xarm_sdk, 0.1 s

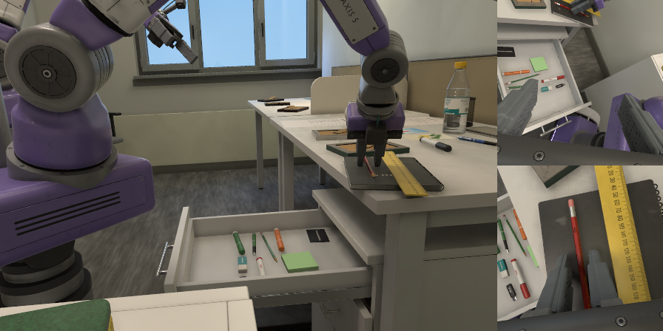R 487 -436 292, 46 25 -85, 47 -88 0, 22. L 441 65 539, -10 -80 -59, -89 -19 41, 94. Camera -202 -703 466, 74 63 -25, 64 -77 -4
right.set_servo_cartesian([486.7, -435.8, 291.8, -179.8, -31.8, 28.2])
right.set_gripper_position(200)
left.set_servo_cartesian([440.9, 64.9, 539.5, 144.9, -44.0, -52.1])
left.set_gripper_position(850)

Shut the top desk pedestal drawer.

right.set_servo_cartesian([486.0, -433.7, 297.8, -179.8, -31.8, 28.2])
right.set_gripper_position(205)
